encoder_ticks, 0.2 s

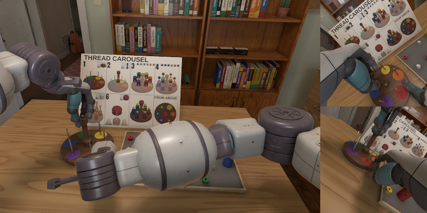R joints 118 -4 -95 100 29 -99 102, 672 313 8, 29 1 -96, 96 -1 29, 0, tips 44 96 117, 40 136 150, 8 50 80. L joints 144 69 -104 101 85 -56 20, 794 392 135, -1 0 -100, -97 26 0, 30, tips 22 -33 153, 34 -83 154, 9 -83 154. Torso joints 280. Camera 181 204 530, 86 -10 -50, -10 -99 3
3390,2008,966,3182,2375,924,3206,0,44,96,117,40,136,150,8,50,80,3689,2832,861,3202,3018,1407,2278,30,22,-33,153,34,-83,154,9,-83,154,280

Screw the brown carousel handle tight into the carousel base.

3387,2008,969,3175,2389,928,3196,0,44,96,117,39,127,153,8,49,80,3697,2818,855,3250,2854,1322,2594,43,22,-26,153,33,-91,155,9,-89,154,280
